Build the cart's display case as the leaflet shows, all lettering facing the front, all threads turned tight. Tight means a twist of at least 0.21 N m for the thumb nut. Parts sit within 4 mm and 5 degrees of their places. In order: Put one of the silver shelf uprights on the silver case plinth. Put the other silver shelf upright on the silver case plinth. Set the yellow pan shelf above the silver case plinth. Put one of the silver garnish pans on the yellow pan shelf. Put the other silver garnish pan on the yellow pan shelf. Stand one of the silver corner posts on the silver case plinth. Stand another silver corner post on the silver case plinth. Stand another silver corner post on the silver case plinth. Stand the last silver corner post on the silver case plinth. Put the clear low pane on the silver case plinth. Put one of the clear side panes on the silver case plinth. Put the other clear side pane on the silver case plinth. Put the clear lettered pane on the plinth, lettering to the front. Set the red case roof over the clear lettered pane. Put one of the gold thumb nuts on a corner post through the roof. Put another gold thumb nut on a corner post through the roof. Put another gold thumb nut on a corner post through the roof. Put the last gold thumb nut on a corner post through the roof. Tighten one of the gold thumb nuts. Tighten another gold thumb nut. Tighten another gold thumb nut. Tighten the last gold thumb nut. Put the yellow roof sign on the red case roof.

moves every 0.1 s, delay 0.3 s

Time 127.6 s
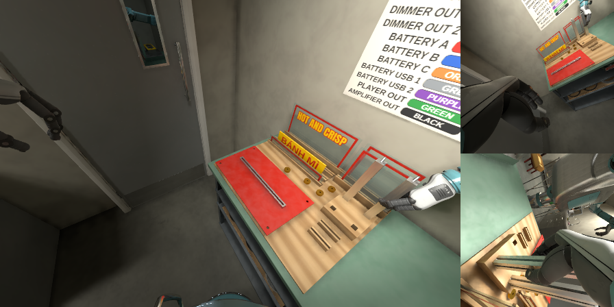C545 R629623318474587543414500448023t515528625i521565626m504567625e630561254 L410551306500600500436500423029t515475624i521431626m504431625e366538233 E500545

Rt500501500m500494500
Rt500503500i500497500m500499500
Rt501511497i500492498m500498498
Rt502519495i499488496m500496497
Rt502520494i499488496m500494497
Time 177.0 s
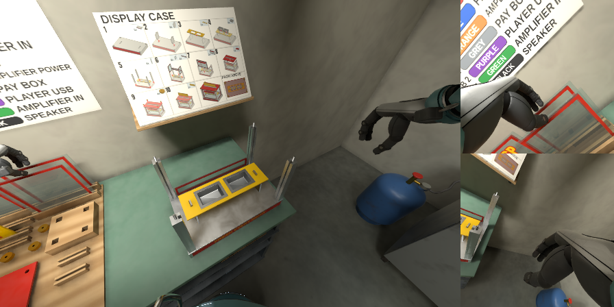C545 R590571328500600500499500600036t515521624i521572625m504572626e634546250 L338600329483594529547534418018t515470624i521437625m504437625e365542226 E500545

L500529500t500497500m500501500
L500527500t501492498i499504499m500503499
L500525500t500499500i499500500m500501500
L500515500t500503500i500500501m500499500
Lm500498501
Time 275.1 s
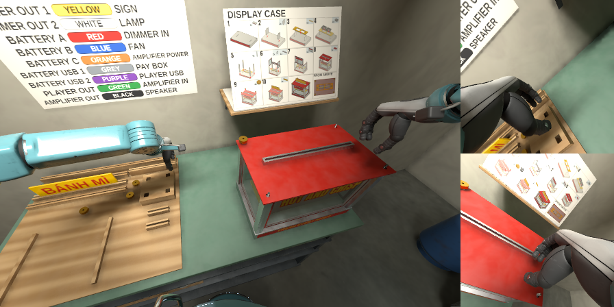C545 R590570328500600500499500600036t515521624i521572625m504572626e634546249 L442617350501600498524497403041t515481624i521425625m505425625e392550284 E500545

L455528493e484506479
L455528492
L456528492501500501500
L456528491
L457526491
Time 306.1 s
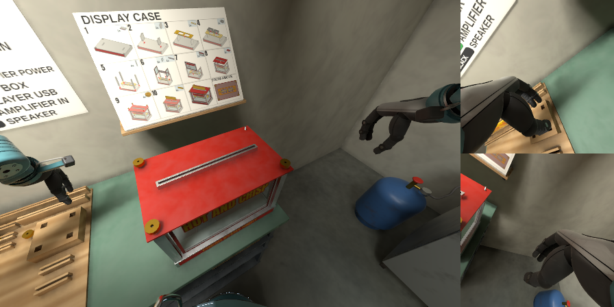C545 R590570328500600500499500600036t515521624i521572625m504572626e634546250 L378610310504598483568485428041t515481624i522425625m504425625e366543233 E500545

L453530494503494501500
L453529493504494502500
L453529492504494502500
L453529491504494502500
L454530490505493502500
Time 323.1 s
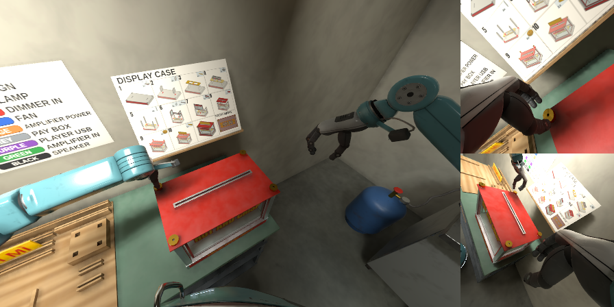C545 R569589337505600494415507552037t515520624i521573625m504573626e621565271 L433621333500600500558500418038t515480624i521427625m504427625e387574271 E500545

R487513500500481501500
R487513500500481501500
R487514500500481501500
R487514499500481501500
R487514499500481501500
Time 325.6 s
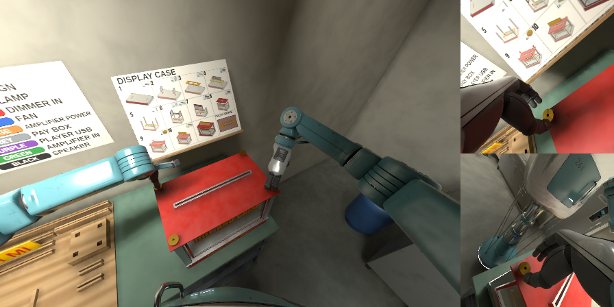C545 R539622333500600500447500415037t515520624i521573625m504573626e583572296 L434622333500600500558500418038t515480624i521427625m504427625e388574271 E500545

R501515500 L501515500
R501518499 L501518500
R501516499 L500516500
R500510500 L500510500
hold
hold
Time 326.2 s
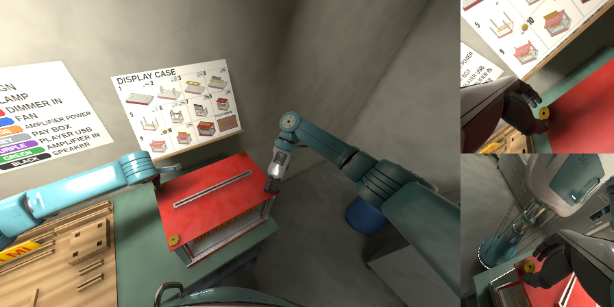C545 R539627333500600500446499416037t515520624i521573625m504573626e582574295 L434627333500600499558500418038t515480624i521427625m504427625e388576270 E500545

Rt500503500i500497500m500496500 Lt500498500i500502500m500503500
R501500500t500505500i500495500m500494500 Lt500495500i500504500m500505500
Rt500505500i500495500 Li500504500m500505500
Rt500505500i500495500m500494500 Lt500496500i500504500m500505500
Rt500499500i500495500m500494500 Lt500497500i500504500m500505500
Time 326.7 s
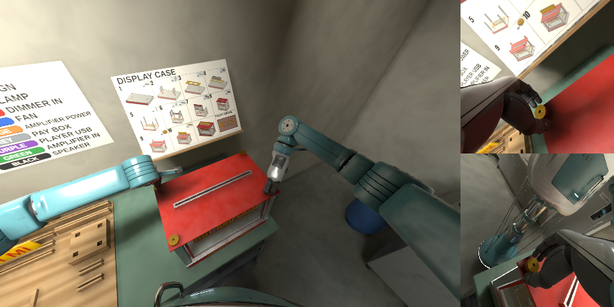C545 R539630333500600500446500416035t515521624i521572625m504571626e581574295 L434629334500600500558500418036t515479624i521428625m504428625e389577270 E500545

Rt500499500i500495500m500494500 Lt500497500i500504500m500505500
Ri500499500m500494500 Lt500499500i500504500m500502500
Rt501504499i500498499m500499499 Lt500501500i500505500m500500499
Rt501511498i500495498m500498498 Lt500497499i500501499m500502499
Rt501513497i500493498m500498498 Lt500491498i499504499m500504499
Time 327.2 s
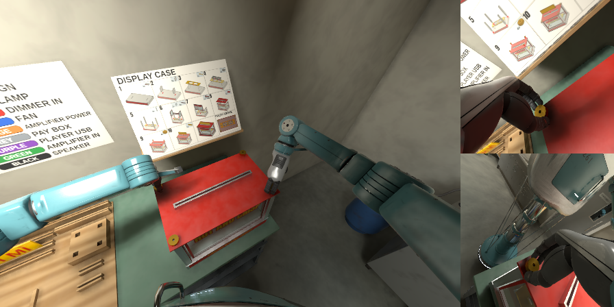C545 R539630333500600500446500416026t515523625i521565626m504563626e581574295 L434629334500600500558500418025t515474624i521434625m504434626e389577270 E500545

Rt501511498 Lt501488497i499504498
Rm500497499 Lt500491498
Lt500491498i500505498m500504498
Li500505499
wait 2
R500500500500522500500 L500500500500522500500
R500500501500544500500 L500500501500544500500
R501500500500553500500t501511498i499493498m500497499 L499500499500553500500t500490498i500505499
R501500501500553500500t502512498i499492498m500496499e542512468 L500500499500553500500t500488497i500506498m501505499e475471481
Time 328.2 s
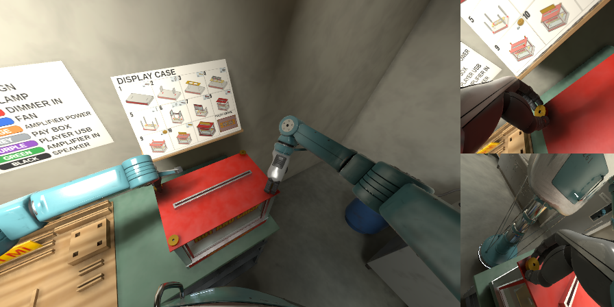C545 R539630333500600500444500417023t515526624i522565625m504563625e581575295 L434629334500600499554500416023t515473624i521435625m504435625e389577270 E500545

R500500502500549500500t502513497i499491498 L500500500500549499500t500487497i500507498
R500500501500543501500t503514496i499490497m501495498 L499500500500544499500t500487497i500508498
R500500501501540501500 L499500500500540499500
R501500501501538501500t503512497i499491497 L499500500500537499500e499487506
R501500500500537501500t503514496 L499500501500536500500
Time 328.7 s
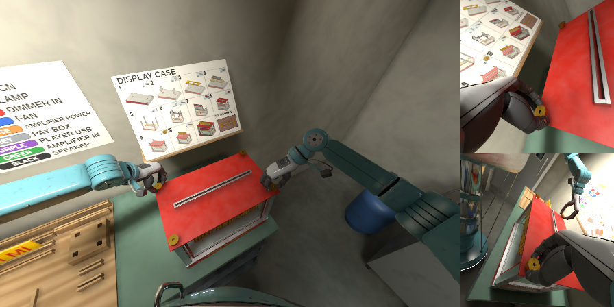C545 R539629334501600500400501494022t514526624i522564625m504563626e601581282 L434629333499600499467499406023t516473624i521436625m504435625e376565261 E500545

R501500500499537500500 L499500501500537500500
R500500500499539500500i499490497 L500500500500540500500
R500500500500542500500t502513497m500495498 L500500500500543500500
R500500500500547500500 L500500500500548500500
R501500501500551500500 L501500500500552500500
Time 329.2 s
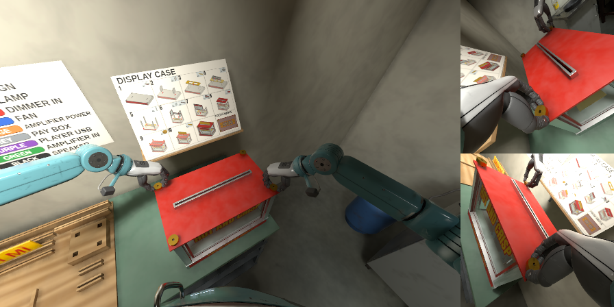C545 R540629334500600500420500560022t515526624i522565625m504563625e610584271 L433629333499600500414499448022t516473624i522435625m504435625e376560264 E500545

R501500501500554500500 L501500500500554500500
R501500500500553500500 L500500500499553500500e539500538
R500500500500537500500 L500500500499537500500
R500500500500517499500t502512497i499492498m500496499 L501500500500517501500t499489497i499506498
R500500499500504499500t501505499i500497499m500498499 L500500499500504501500t500495499i500503499m500502499
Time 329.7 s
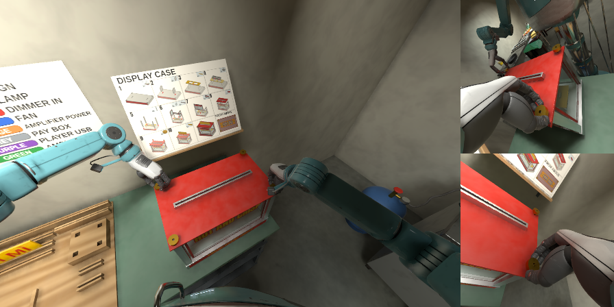C545 R540629334499600500497500600022t515526624i521564625m504562625e602594267 L434629333501600501407500536022t516473624i522436625m504435625e389565278 E500545

R500500499500497499500t500499500i500501500m500501500 L500500499500497501500t500501500i500499500m500499500
R500500500500480499500i500501500m500501500 L500500500500481501500t500501500
R500500501500461500500t500498500i500502500m500502500 L501500500500462501500t500502500i500498500m500498500
R500500500499450500500t500498500i500502500m500503500 L500500500500450500500t500502500i500498500m500498500
R499500499499447500500t500496500i500505500m500505500 L500500500500447499500t500504500i500495500m500495500e466493464
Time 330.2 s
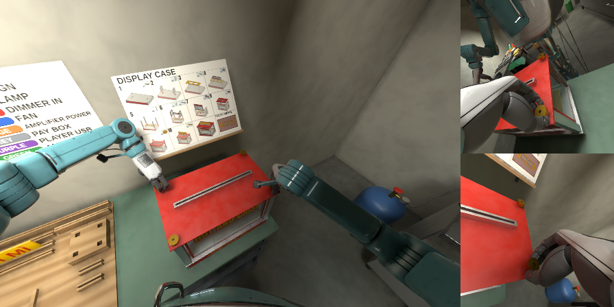C545 R540630334500600500516500599025t515525624i522566625m504563625e594599268 L434629333500600501415500552025t516475624i522435625m504434626e396565285 E500545

R499500500500450501500i500505500m500507500 L500500500500449499500t500504500m500495500
R500500501500454501500t500499500 L500500500500453500500t500502500
R500499501500457501500 L500500500500458500500i499498500
R500499501500461501500 L500500500500461499500t499499500
R500500500500463501500 L501500500500463499500
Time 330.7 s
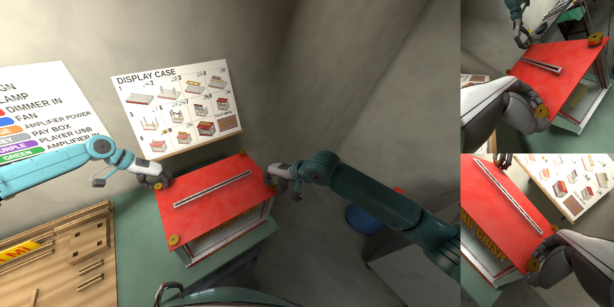C545 R540630334501600500434500575034t515521624i522571625m504569625e609587268 L434629333499600500406499467034t516479624i522429625m504429626e380563269 E500545

R499500500500462500500 L501501499500463499500e498513488
R499500500500459500500 L501501500500460500500e503528487
R499500500500456500500 L499500502501455500500e509533492
R500500499500452500500 L498499503501451500500
R500500499500448500500t500503500i499497500m500498500 L498499502501447500500t500498500i500502500m500503500
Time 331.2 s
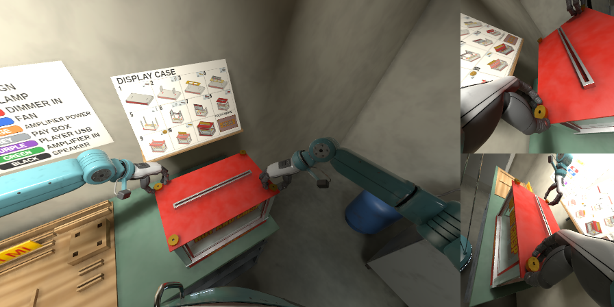C545 R540630334500600500401500512035t515521624i522572626m504572625e607581276 L434629333500600499450499413035t515478624i521428625m504428626e375562260 E500545

R499500500500446499500t500506500i499495500m500495500 L499500502500446501500t500495500i500505500m500506500
R499500500500449499500i500495500m500495500 L499500501500448501500
R500500500500467499500t500505500i500494500m500495500 L500500500500466501500t500499500i500505500m500506500
Rt500499500i500494500m500495500 L500500500t500502500i500505500m500506500
Ri500499500m500495500 Li500505500m500506500
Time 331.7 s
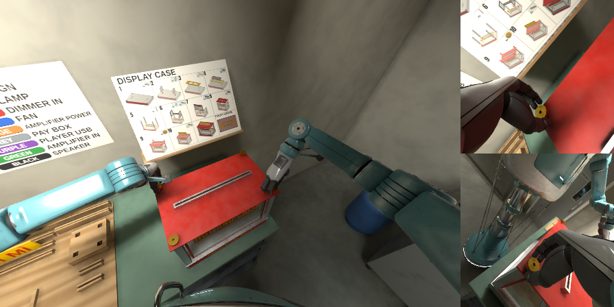C545 R539630334499600500430499428029t515525624i521569626m504569625e589576291 L434629334501600500539499408029t515476624i521431625m504432626e384578263 E500545

R500500500501501500500m500495500 L500500500500501501500i500505500m500500499
Rm500494500 Li500503500
R501501500500502500500t500506499i500494499m500499499 L500500500500502500500t501493499i500502499m500503499
R501501500500519499500t501510498i500492498m500498498 L500501499499519500500t501488498i500505498m500506499
R501501501500539499500t501508499i500494499m500500499 L500501499499539500500t501491499i500503499m500505500
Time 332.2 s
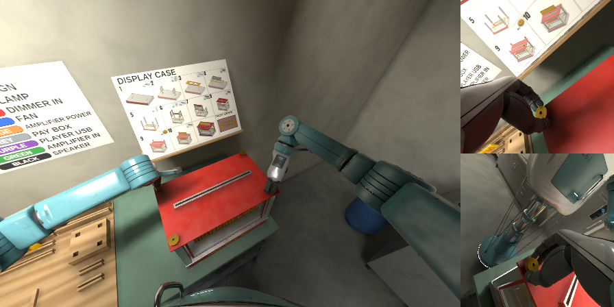C545 R539630334499600500445500416026t515524625i521566626m504562626e582574295 L434629334500600500556500417026t515478624i521437626m504437626e391583267 E500545

R501500500500550500500t502509499i499494499m500498499 L501500499500551500500i500504499m500504499
R501500500500553501500t502509498i499493498m500497499e544512468 L501501499500553500500t499490498i500505498e472469483
R501500501500551501500t502511497i499491497 L501501499500550499500t499489497i500507498m500504498
R501500501500547501500t503512497i499490497m501496498 L500501499499546499500t499488497m500505498
R501500500500544501500t503513497i499489497 L499501499499543499500t500486497i499508498
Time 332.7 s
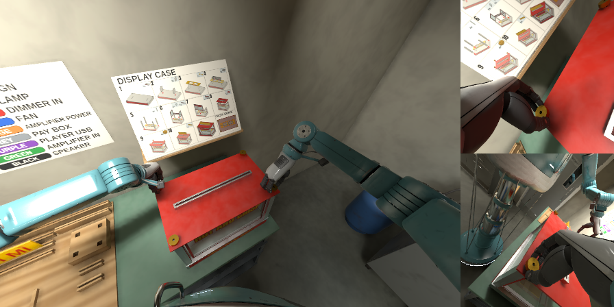C545 R539630334501600500409501458023t514526624i521565626m504562625e593578289 L434629334499600500503500400023t516476625i521437625m504438626e382577261 E500545

R500500500500541501500t503514497 L499500500500541499500t500486497m501506498
R500500500500539500500e511509479 L499500500500539500500
R500500500500540500500e504515479 L499501500500540500500t499487497i500509497
R501500500500543500500 L500501500500543499500
R500500500501546500500 L500500500500546499500
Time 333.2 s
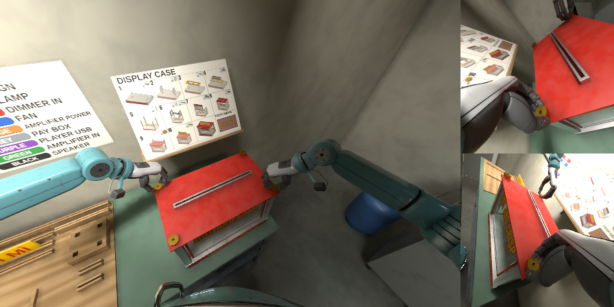C545 R539630334500600500408500538022t515526624i521565626m504562625e608581274 L434629333499600500429499429022t516475624i521437625m504438626e376566259 E500545

R500501500501549500500 L500500500500550500500
R500500500500552500500 L499500500500553500500e531503537
R500500500500554500500 L499500500500554500500
R500500500501548500500 L500500501500548500500
R500500499501528500500 L500500500500528501500
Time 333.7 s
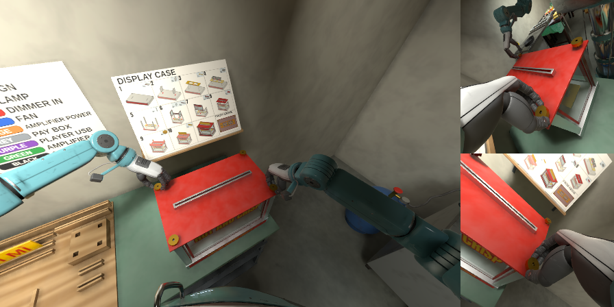C545 R540630334500600500466500594022t515526624i521565626m504562625e606591266 L434629333500600500400500505022t515475624i522438625m504438626e384569271 E500545

R499500499500510499500
Rt503513497m500497499 Li499508498
Rt502510498i500492498m500498500 Lt499491498i499505499m500505498
R500500500
Rt501506499i500494499m500499500 L500500501500501500500t499494499i500504499m500503499
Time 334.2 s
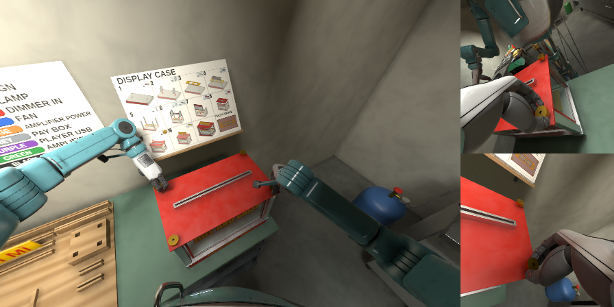C545 R540630334500600501521499598022t515526624i521564626m504562625e592600267 L434629333500600500417500556022t515475624i522438625m505438626e397568284 E500545

R499500500t500502500i499499500 Lt500498500i500501500m500501500
R499500500500501500500t500499500i499500500m500501499 L499500500t500501500i500499500m500499500
R499501500500500500500t500499500i499501500 L499500500500499500500t500501500m500498500
R499501500500492500500t500498500i500502500m500502500 L499501500500492500500t500502500i500498500m500498500
R500501500499472500500t500498500i500503500m500503500 L500501500500473500500t500502500i500498500m500498500
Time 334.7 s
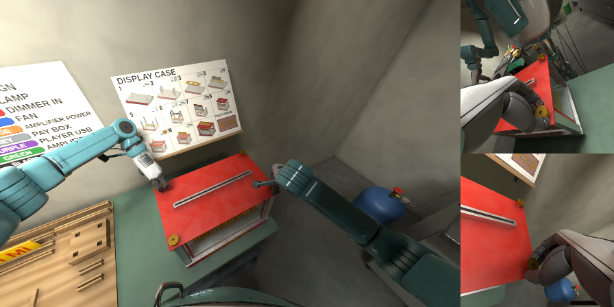C545 R540630334500600501521499598024t515525625i521565626m504562625e592600267 L434629333500600500418500557024t515476625i522437626m504438626e397568284 E500545

R500500500499455500500t500495499i500507499m500509500 L500500500500456500500t500505500i500493500m500492500e467499470
R500499500500448501500t500497500i500505499 L500500500501448500500t500502499i500492499
R499499500500448501500t501499500m500506500 L500500500501447500500t500500499m500494499
R500499500500451501500t501501500 L500500500500450499500t500498500i500498500
R500499501500454501500 L500500501500454499500
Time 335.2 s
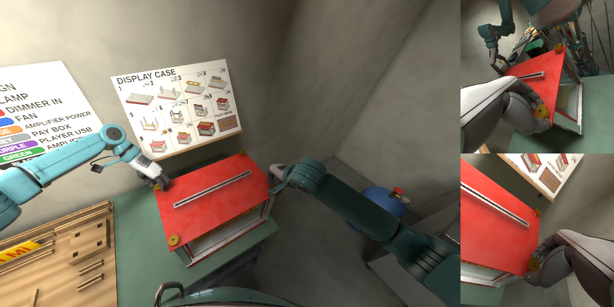C545 R540630334501600500475501597033t514521624i521570626m504568625e601596266 L433629333499600500401499515033t515480625i522431626m504432626e390569277 E500545

R500499502500457501500t500501500 L501500500500457500500
R500499501500459501500 L501500499500459500500e491499484
R500500500500459500500 L501500500500459499500e497513484
R500500500500456500500 L501500501501456499500e505529485
R499500500500452500500 L500500501501452500500e512535490
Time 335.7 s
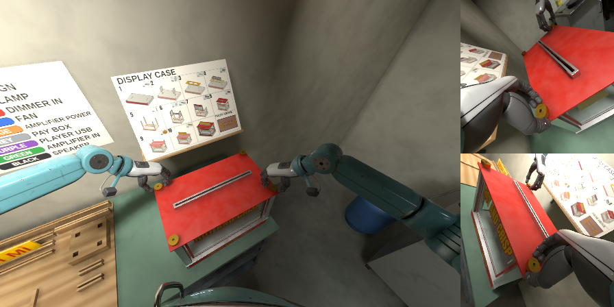C545 R539630334500600500410500544036t515521624i521572625m504572625e609583271 L434629333499600500425499434036t515478624i522428626m504428625e377565262 E500545

R499500500500449500500 L498499502501449500500
R499499500500447500500t500502500i500498500m500499500 L498499502501446500500t500497500i500503500m500502500
R500500500500446500500t500505500i500495500m500496500 L499500502500445501500t500495500i500506500m500505500
R500500500500448500500 L499500501500448501500t500495500
R500500500500467500500t500505500i500495500m500496500 L500500500500466501500t500499500i500506500m500505500
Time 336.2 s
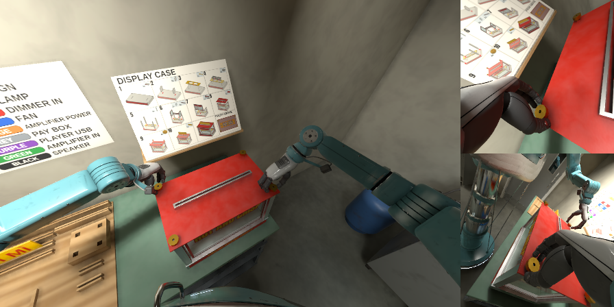C545 R539630334500600500408500461035t515522624i521572625m504572625e598579285 L434629334500600500500500400035t515478624i522428626m504428625e380578256 E500545

Rt500499500i500495500m500496500 Lt500501500i500506500m500505500
Ri501500500m500496500 L500500500499499501500i500506500m500505500
R500500499501501499500i500501500m500496501 Li499500500m500505500
Rm500496501 Lm500505500
R500501500500502500500m500495500 L500501500500502500500t500498499i499501499m499500500
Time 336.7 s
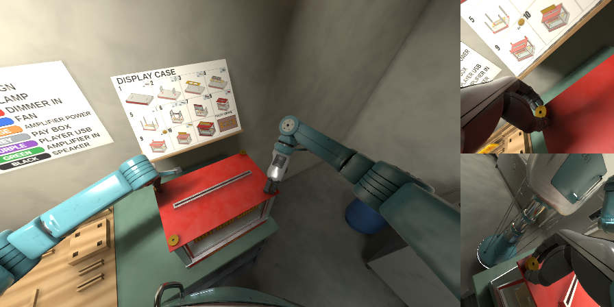C545 R539630334499600499446499416027t515525625i521566626m504566625e581574295 L433629334500600500557500418026t515476625i522436626m504435625e394590263 E500545

R500501500500518500500m500494500 L500501499500519500500t501492498i500507498m500501499
R500500500500539500500t500502500i500499500m500499499 L501501499500539500500t501487498i500510498m500502499
R501500500500551500500t500507499i500496499m500499499 L501500499500551500500t500487498m501503499e464468482
R502500501500553500500t501512497i500493498m500498498 L501500499500554500500t500486497i500510497m500504498
R501500501500551500500t502515497i500491498m500495498e538508468 L500500499499551499500t500486497i499511497
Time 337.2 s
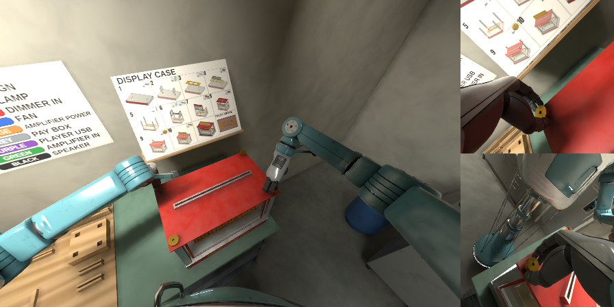C545 R539630333500600500431500428026t515523625i521568625m504561626e584575294 L433629334499600500540500408023t516476624i521437625m504437625e392588262 E500545

R500500501500548501500t503514497i500492498m500494498 L500500499499547499500t500485496m500505498
R500499500500545501500i500491498m500493498 L499500499500545499500
R501499499500543501500t503514497 L499500500500543499500
R500499499501542501500e513509478 L499500500500542500500
R500500500501544500500e503518478 L499500500500544500500
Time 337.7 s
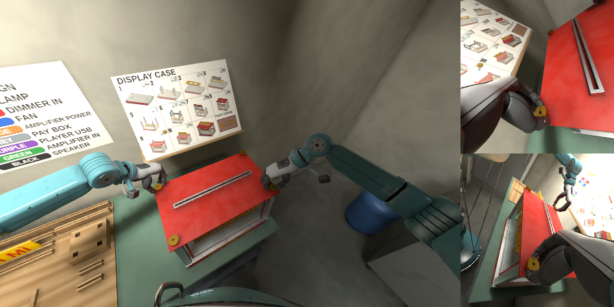C545 R539630334501600500401501511021t514527624i521565625m504561625e604581279 L434630333499600499452499413022t515474624i521437626m504438625e378573256 E500545

R500500500500548500500 L499500500500547499500
R500500500500551500500 L499500500500551499500
R499500500500553500500 L500500500500553500500
R499500500501554500500 L500500500500554500500
R500500500501554500500 L500500500499554500500e537492542
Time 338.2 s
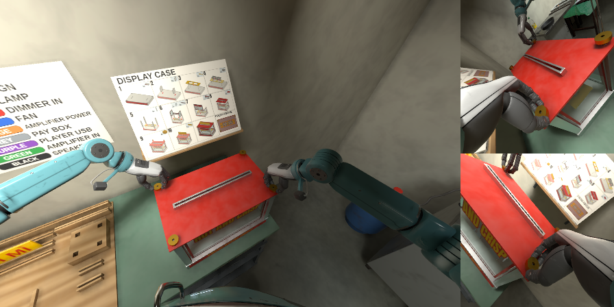C545 R540630334500600499441501581021t514527624i522565625m503560625e608588268 L433629333500600500403500476022t516474624i521437626m504438625e381572264 E500545

R500499500501539500500 L500500500499539501500
R499499500500519500500t503512497m501496498 L500499501500518501500t499487497m501504499
R499500500500505499500t501506499i499496499m500498499 Lt500494499i500505499m500502500
R499499500500498499500t500499500i500501500m500501500 L500500500500499501500t500501500i500499500m500500499
R499500500500482500500t500499500 L500500500500483501500t500501500m500499500
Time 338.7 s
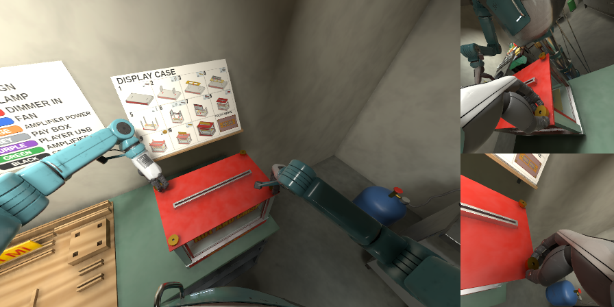C545 R540630334499600500519500598021t514527624i522565625m503560625e593600266 L433629333501600500417501555022t516474624i521437626m504438625e397571282 E500545

R499500501500463500500t500498500i500502500m500502500 L500500500500463500500t500501500i500498500m500498500
R499500500500451500500t500498500i500502500m500502500 L500500500500450500500t500502500i500498500m500497500e464500463
R499500499500447500500t500496500i500504500m500504500 L500500500500447500500t500504500i500497500m500496500
R500500500500448500500t500495500i500505500m500511500 L500500500500448500500t500505500i500491499m500493500
R501500500500451501500t500498500i500503500m501512499 L500500501500451499500t500502500
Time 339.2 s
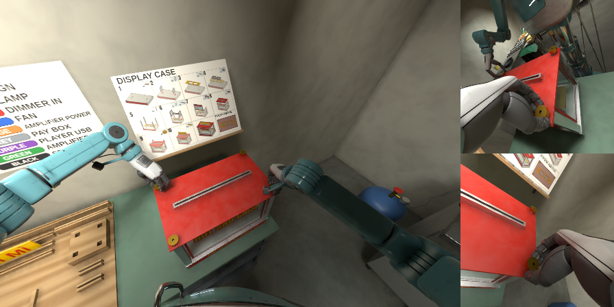C545 R539630334500600500485500599025t515524625i522567625m503562626e598598266 L434629333500600500403500524026t515477625i521434626m504436625e392572278 E500545

R501499501499454501500m501507500 L500500501501453499500t500499500i500496499
R500500501499456501500t501501500m501501500 L500501500500455500500
R499500500500456500500m500498500 L501501499500457499500i500502500e497512482
R499500500500453500500i499500500 L501500500500454499500e506528484
R499500500500450500500 L499500501500450500500
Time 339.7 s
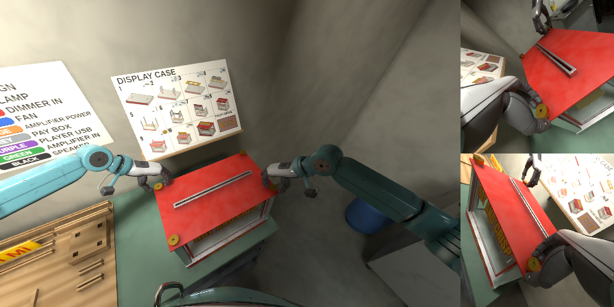C545 R540630334500600500413500549037t514521625i522572625m504574625e609584270 L433629333499600500422499438037t515479625i521426625m504428626e378569261 E500545

R499500499500448500500 L499499503501447500500
R499500500500447500500t500502500i500498500m500498500 L499499503501446501500t500498500i500502500m500502500
R500500500500446500500t500506500i500495500m500495500 L499500501501446501500t500494500i500505500m500506500
R500500499500447500500i500495500 L499500501500447501500i500505500
R500499499500464499500t500505500i500495500m500495500 L499500500500464501500t500494500i500505500m500506500
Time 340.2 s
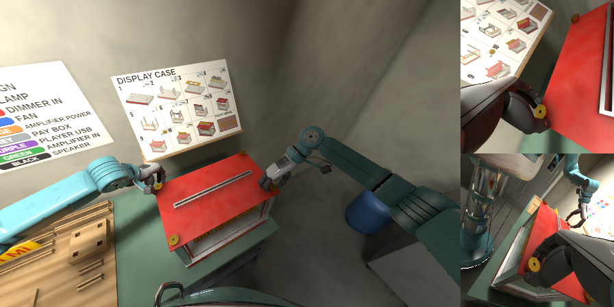C545 R539630334500600500407500463035t515521625i521572625m504572625e598580284 L434629334500600500499500400035t515479625i521428625m504428626e381580255 E500545

Rt499500500i500495500m500495500 L500500500500485501500t500501500i500505500m500506500
Rt500499500i500499500m500495500 L500500500500498501500i500505500m500506500
R500501500500502500500m500495500 L500501499t500496499i500501499m500501499
R500501500500501500500m500495500 L500501500499501500500t501488498i500503499m501500499
R500501500500501500500t500504499i500498499m500500499 L500501500499501500500t502482496i499505498m501501498
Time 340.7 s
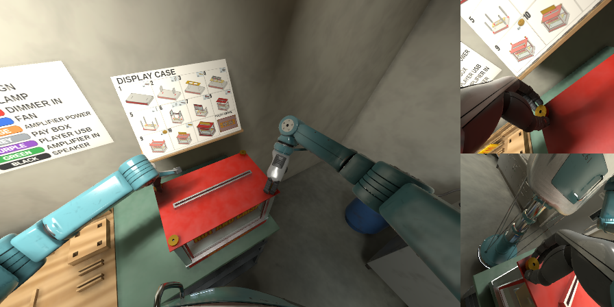C545 R539630333500600500446500416025t515525625i521566626m504565625e581574295 L433629334500600501557500418025t515476625i521435626m504436626e395592262 E500545

R500501500500517500500t500509498i500495499m500499499 L500500500500517500500t502482495i499509497m501504498
R500501501500538500500t501514497i500492498m500498498 L500500500500537500500m500505498
R501500501500549500500t501515496i500491497m500495498 L500500499500550500500t500485496i500510497m500506498
R501500500500552500500t502515496i499490497e542512468 L500501499500554500500
R500500500500552500500 L500501499500552499500
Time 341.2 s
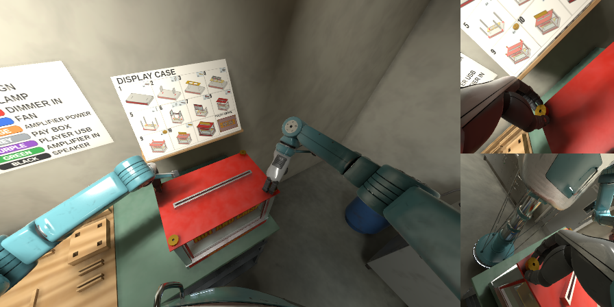C545 R539630333500600500431500427023t515525624i521565625m504563625e584576294 L433629334500600500541500409022t516472624i521435625m504436625e393591261 E500545

R500500501500549500500t503514497 L500500500499549499500
R500500501500546501500 L500500500499547499500e490476507
R500500500500545501500 L500500500500544499500
R500500500500544500500 L499500500501543500500
R500500500500545500500 L500500500500546500500
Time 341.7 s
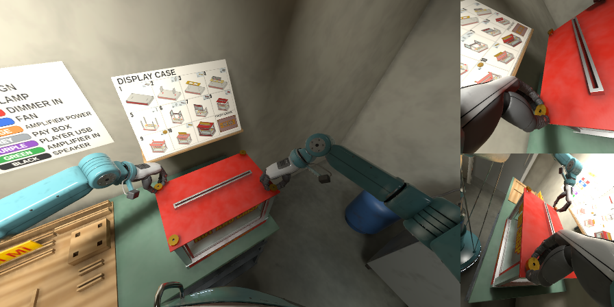C545 R539630334501600500401501511022t514527624i521565625m504562625e603582279 L434630333499600499452499413022t516472624i522435625m504436625e379576255 E500545

R500500500500548500500 L500500500500549499500
R501500500500551500500 L501500500500551499500
R501500500500553500500 L501500500500553500500
R500500500501554500500 L500500500500554500500
R500500500501553500500t504515496i500490497 L500500500500553500500e535492540
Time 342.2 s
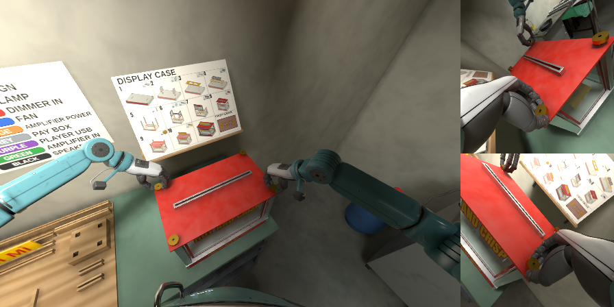C545 R540630334501600500442501582022t514527624i521565625m504562625e609586268 L433630333500600500402500478022t516472624i522435625m504436625e382573264 E500545

R500500500500537500500 L500500499500537501500
R500500500500516500500 L500499500500516501500
Rt503513497i499491498
Rt502510497i499492498m501498499
Rt502510498 L500500500
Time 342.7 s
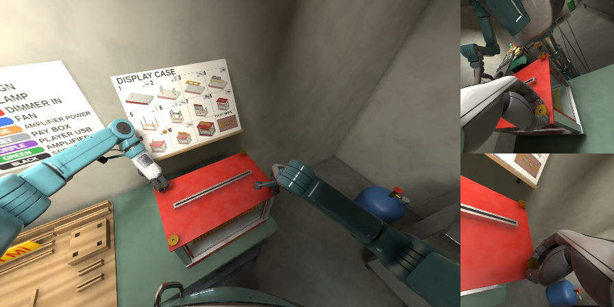C545 R540630334499600501519500598021t515527624i521565625m504562625e594599267 L433629333501600500417501555022t516472624i522435625m504436625e397572282 E500545

Rt502509498i499493498 Lt499487497i499508498m500504499
Rt501504500i500497500m500499500 L500500499t499495499i500503500m500502500
R499500500499501500500t499500500i500501500m499500500 L500500499500501500500t500501500i500499500m500499500
Rt500499500m499501500 L500500499500500500500
R499500500500497500500t500499500i500502500m500502500 L500500500500497500500t500501500i500498500m500498500
R500500500500480500500t501498500i500502500m500503500 L500500500500481500500t500502500i500498500m500497500
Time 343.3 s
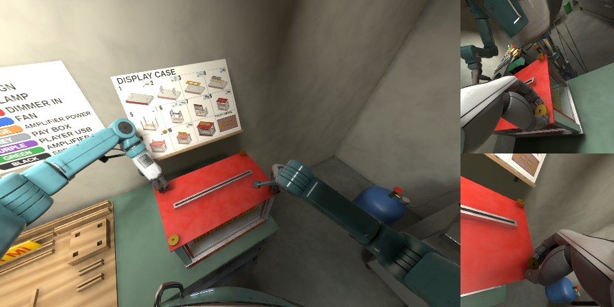C545 R540630334500600501520499598023t515526625i521566626m504562625e593599268 L433629333501600500417500556023t516473625i522434626m504436626e398572283 E500545

R500501500500461500500t501496500i500505500m500506500 L501501500500462501500t500504500i500495500m500495500
R500500500500450500500t500496500m500508500 L501501499500450500500t500504500i500495500m500494500
R499500500500447500500t500498500 L500500500500447500500t499503500e465497461
R500499500500449501500 L500499500500448499500i499499500
R500499501500451501500t500501500 L500500501500451499500t499500500
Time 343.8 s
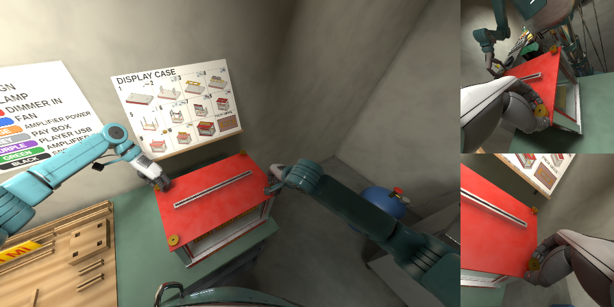C545 R539630334500600500483500599031t516522625i521570626m504567625e600596267 L434630333499600500403499522031t516477625i522430625m504432625e392573277 E500545

R500499501500453501500 L500500500501454500500
R500500501500456501500 L501500500500456500500e490501479
R500500500500456501500 L502500500500456499500e499516481
R500500500500452500500 L501501500500452499500e508529483
R499500500500448500500 L499500501501448500500
